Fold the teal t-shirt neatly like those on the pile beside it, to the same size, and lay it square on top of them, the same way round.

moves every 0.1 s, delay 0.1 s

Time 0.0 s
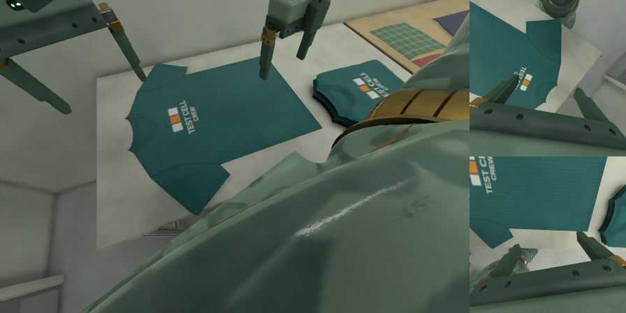C564 R529559338500600501580500560110e600518327 L449548302501600499420500440110e405495245 E463564

hold
B498498497
B495492489
L502499499 B490485480
B484479471
B480474464
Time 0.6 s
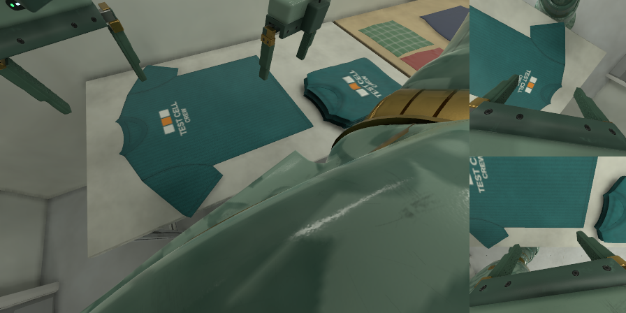C564 R529560338500600501580499560110e598518328 L449548302501600499420500440110e403495243 E463564

R502499498 B478471460
B477469457
B478469458
B480472462
B482476467
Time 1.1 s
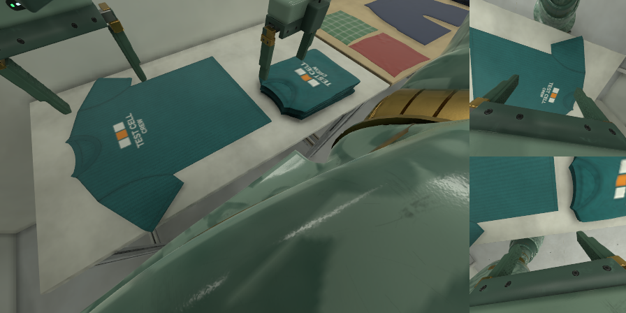C564 R529560338500600501580500560110e596518328 L449548302500600499420500440110e402495243 E463564

B487482476
B493490486
hold
hold
hold
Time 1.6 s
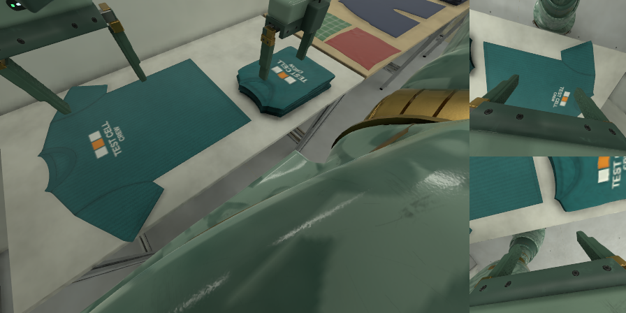C564 R529560338500600501580500560110e600518327 L449548302500600499420500440110e405495245 E463564

hold
E501500
E514496
E541489
E573480
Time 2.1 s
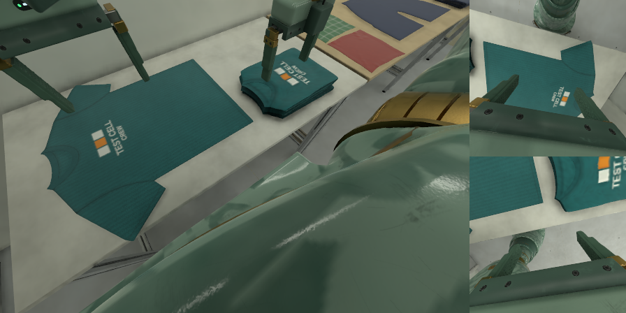C563 R532560337500600501582500557110e603518324 L451548304501600499418500443110e405495248 E465563

E598474
E604472
E591476
E561484
hold
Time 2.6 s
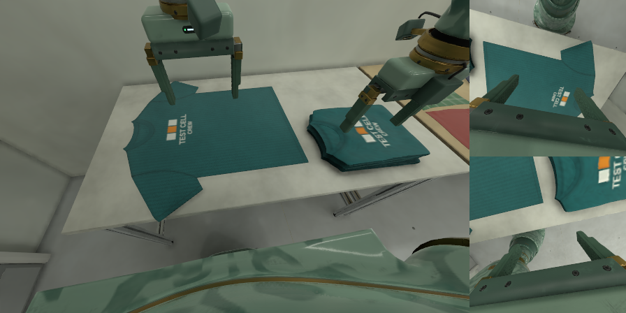C556 R577562308500600501599500512110e633520263 L490550317500600499401500489110e423498289 E493556

hold
hold
hold
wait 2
R499500503500498500500 L495500501500502500500
R498500507500495500496 L490501503500504500496
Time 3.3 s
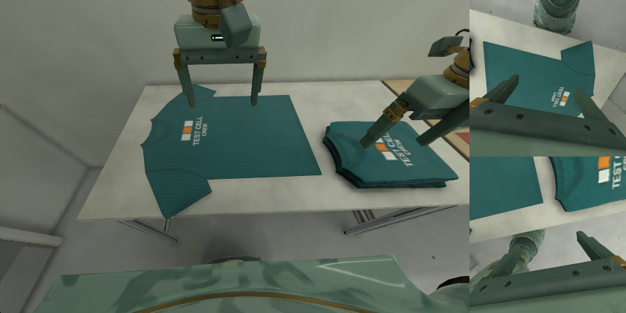C555 R582562302500600501600500505110e635520254 L496551317500600499400500496110e427498294 E497554

R497501511500493500500e497500510 L485503506500507500500
R497502514500492500496e497502512 L481504508500509500496
R497504517500490500500 L477505509500511500500
R496504520501487500495 L473506510500513500495
R495505522501485500500 L469509511500515500500
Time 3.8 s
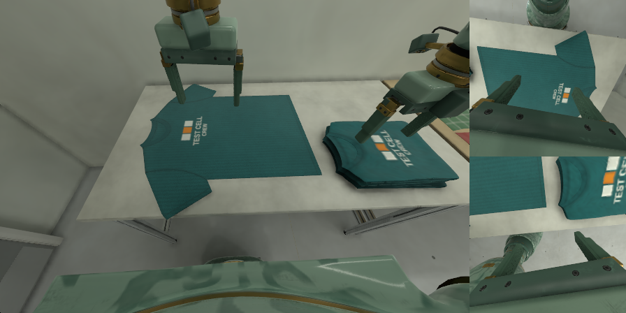C555 R580563309500600500598500519102e633519259 L487553321500600499401500510102e419502295 E497554

R495507524500483500495 L467511512500516501495
R495509525500482500500 L466512513500517501500
R495511524501482500495 L467514512500518500495
R496512522501482500500 L468515511501518500500
R496512521501482500495 L469516511501518501494
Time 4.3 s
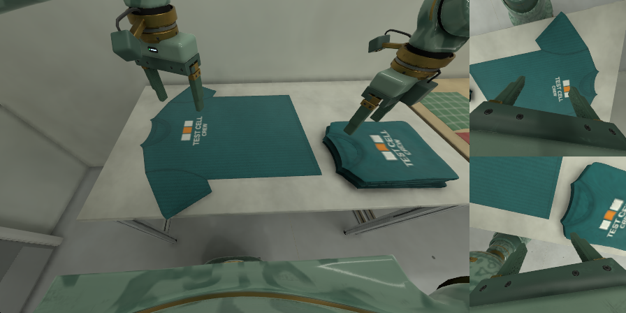C555 R578568322500600500587500549087e628518270 L469559327500600499409501541087e405513294 E497554

R496513521501482500500 L470517510500518501500
R496515520500482500494 L471518510500518500495
R496516517500482500500 L472519509500518500500e484528495
R497516516501482500495 L474520508500517501495
R498517515501482500500 L475521507500517501500
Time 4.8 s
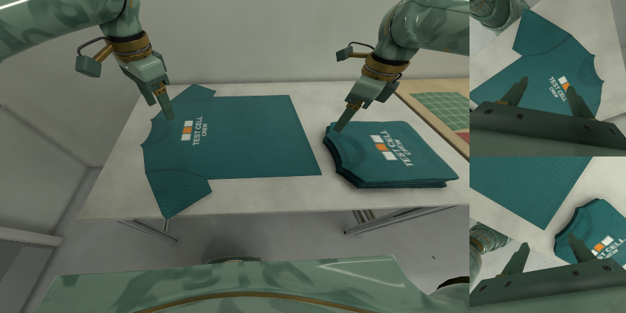C555 R575576333500600499565500576076e623522279 L453569333500600499429501570076e395527291 E497554

R497518513501482500495 L476521507501518500495
R498518511501482500500 L476522506501518500500
R498518510500482500495 L477523505500518501495
R498519509500482500500 L479523504500518501500
R499520508501482500495 L480524503500518500495
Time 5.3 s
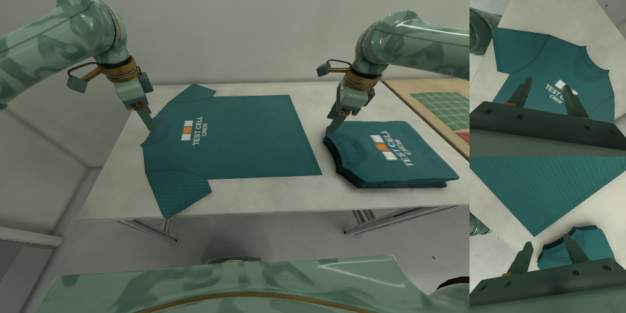C555 R574586341500600500534500594061e620528285 L439581337500600500457500590061e389539287 E497554

R499520505501482500500 L481524502501518500500
R499520503500483500496 L482524501501517500496
R499521502500485501500 L483525500500515500500
R500522501500488500500 L484526500500513501500
R501524500501493500500 L486527499
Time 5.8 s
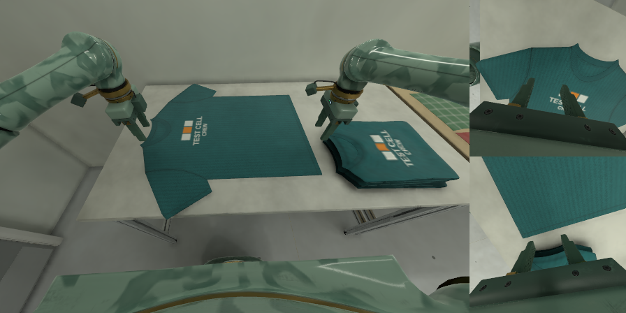C555 R573598344500600500502500600052e618535287 L429595339501600500489500599052e385551282 E497554

R500525499 L487528499501502500500
R500524498500500500500 L489528499
R500522499 L491527499500500500500
R500520500 L493523499
R500517500 L495519499
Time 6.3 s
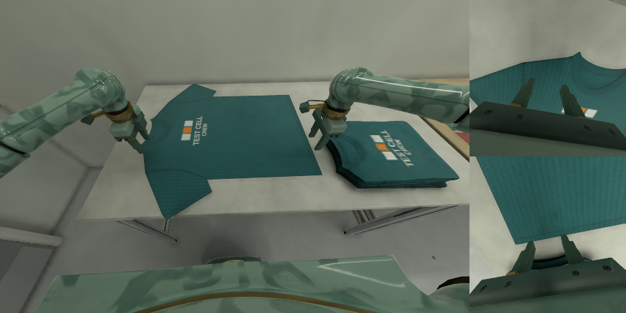C555 R573612344500600500495500600052e617542288 L422611338500600500496500600052e383559277 E497554

R500513499e498503501 L496514499
R500508499 L498509499
R501504499 L499505499
hold
hold
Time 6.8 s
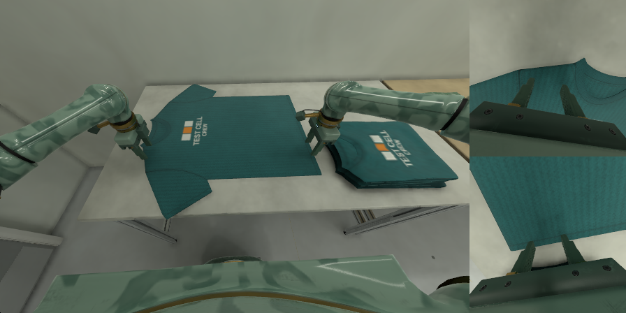C555 R573619344500600500496500600052e617545289 L420619338500600500496500600052e383563276 E497554

R500499500
hold
hold
R500499499
L501499500
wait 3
R500501500 L500501499
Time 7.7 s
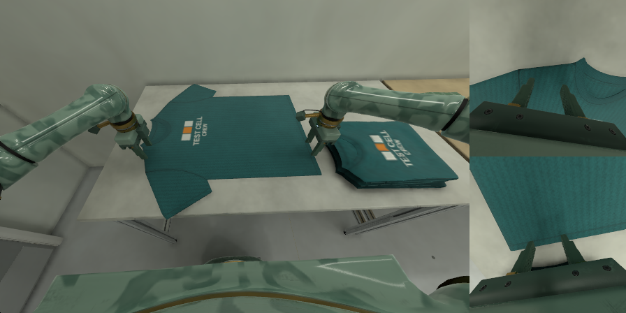C555 R573618344500600500496500600052e617545288 L420618338500600500495500600052e384563276 E497554

R500504500 L500504500
R500507501 L499507500
R501508501 L500508500
R501508501 L500508501
R500509501 L499508501e503508499
